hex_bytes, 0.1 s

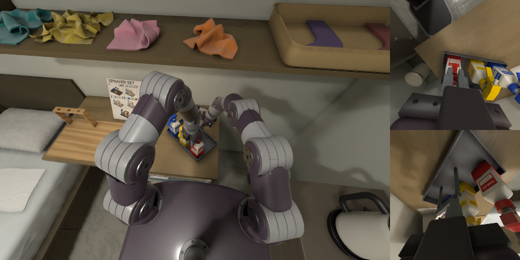R 40 758 532, -39 92 4, -2 4 -100, 0. L -17 708 391, -2 100 -2, -69 0 73, 13. Base. Camera 921, 0 83 55, 100 0 0

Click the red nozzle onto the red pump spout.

7EC7ED7CB8108097FAFF582B8007F9801818800FFF800800800
